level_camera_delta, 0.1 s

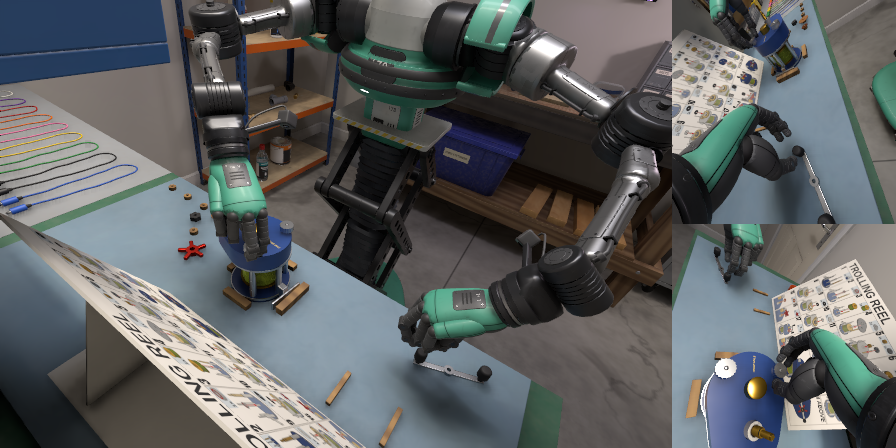R -93 373 417, 0 100 -1, 43 -1 -90, 26, tips 14 26 124, 23 67 125, 6 67 125, -10 39 62, -21 39 55. L 201 442 310, -3 100 1, 97 3 -24, 31, tips 15 -24 124, 24 -70 126, 6 -70 125, -10 -40 66, -22 -39 59. Base. Camera 525, 8 60 79, 99 -12 0

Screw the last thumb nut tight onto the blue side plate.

R500502499500459499501t500500500i500501500m500500500r500500502l501499502 L500500500500500500501t500500500i500500500m500500500r500500500l500500500 B500500500
